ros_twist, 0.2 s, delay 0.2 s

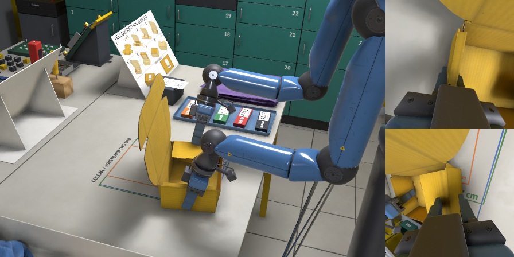R 482 -112 88, 15 45 -88, 16 -89 -43, 42. L 461 132 26, 30 3 -95, 8 -100 -1, 16. Base. Camera 281 1118 877, 15 -85 -51, -98 -19 2

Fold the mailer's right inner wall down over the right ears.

right_twist: {linear: {x: 0.001, y: -0.002, z: -0.001}, angular: {x: 0.00, y: 0.00, z: 0.00}}
right_gripper: {position: 0.040}
left_twist: {linear: {x: -0.001, y: 0.002, z: -0.001}, angular: {x: 0.00, y: 0.00, z: 0.00}}
left_gripper: {position: 0.011}
cmd_vel: {linear: {x: 0.004, y: 0.001}, angular: {z: 0.00}}
